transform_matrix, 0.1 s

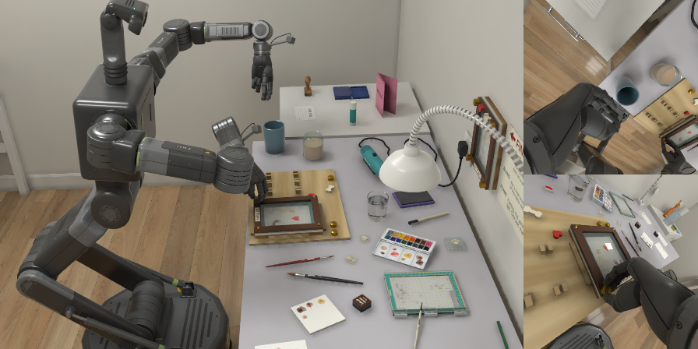R 395 -22 53, 0 0 -100, 65 -76 0, 9, tips 14 34 124, 26 59 125, 6 57 124, -10 43 56, -22 41 51. L 421 402 201, -9 -88 -47, -5 -46 88, 23, tips 15 -27 124, 24 -66 125, 6 -66 125, -10 -40 66, -21 -39 59. Base. Camera 513 -1607 1117, -5 85 -53, 100 3 -5
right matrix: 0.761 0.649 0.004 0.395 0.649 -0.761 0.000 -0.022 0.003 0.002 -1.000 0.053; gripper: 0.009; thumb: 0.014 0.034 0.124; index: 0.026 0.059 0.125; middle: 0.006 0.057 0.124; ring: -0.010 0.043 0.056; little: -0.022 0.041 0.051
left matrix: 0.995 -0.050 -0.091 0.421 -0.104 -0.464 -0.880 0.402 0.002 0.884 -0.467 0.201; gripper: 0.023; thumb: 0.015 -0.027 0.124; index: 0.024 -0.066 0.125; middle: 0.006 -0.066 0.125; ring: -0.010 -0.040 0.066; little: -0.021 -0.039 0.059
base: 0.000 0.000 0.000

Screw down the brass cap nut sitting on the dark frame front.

right matrix: 0.764 0.645 0.002 0.396 0.645 -0.764 0.001 -0.023 0.003 0.000 -1.000 0.053; gripper: 0.000; thumb: 0.028 0.067 0.108; index: 0.020 0.039 0.116; middle: 0.005 0.046 0.119; ring: -0.010 0.042 0.056; little: -0.021 0.041 0.052
left matrix: 0.995 -0.049 -0.092 0.421 -0.105 -0.465 -0.879 0.401 0.000 0.884 -0.468 0.202; gripper: 0.024; little: -0.022 -0.039 0.059
